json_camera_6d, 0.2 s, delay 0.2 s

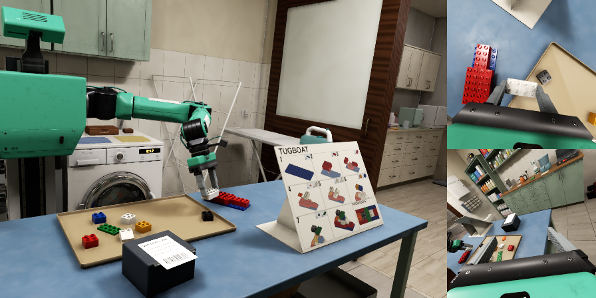R -559 20 695, 87 41 -29, -47 45 -76, 110. L -46 139 1093, 25 97 0, -48 13 -87, 63. Base. Camera 431, 8 -98 -20
{"right": {"position": [-0.559, 0.020, 0.695], "rotation": [0.177, -0.795, -0.581, -0.468, 0.451, -0.760], "gripper": 0.110}, "left": {"position": [-0.046, 0.139, 1.093], "rotation": [0.839, -0.215, -0.500, -0.484, 0.128, -0.866], "gripper": 0.063}, "base": [0.000, 0.000, 0.000]}

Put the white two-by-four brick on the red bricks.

{"right": {"position": [-0.559, 0.020, 0.695], "rotation": [0.176, -0.795, -0.580, -0.468, 0.451, -0.760], "gripper": 0.110}, "left": {"position": [0.008, 0.129, 1.169], "rotation": [0.851, -0.219, -0.476, -0.457, 0.136, -0.879], "gripper": 0.053}, "base": [0.000, 0.000, 0.000]}
